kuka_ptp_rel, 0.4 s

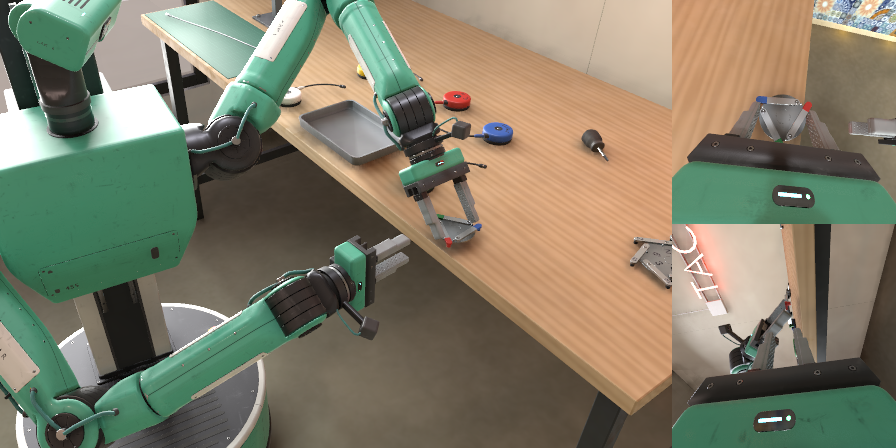R joints 54 -17 -64 84 -95 32 56, 408 422 34, -18 98 1, 0 1 -100, 28. L joints 40 136 -48 134 -82 29 26, 390 544 34, 66 9 -75, 12 -99 -1, 69. Torso joints 337. Camera 1070 -41 703, -70 37 -61, 46 89 0

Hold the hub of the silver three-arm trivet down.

R: PTP_REL {A1 -0.09, A2 -0.01, A3 -0.07, A4 -0.01, A5 -0.01, A6 -0.04, A7 -0.08}
L: PTP_REL {A1 4.00, A2 -0.81, A3 -2.62, A4 1.79, A5 -2.17, A6 1.57, A7 0.24}
L: GRIP(61.0)
SET_torso({t1 0.9})
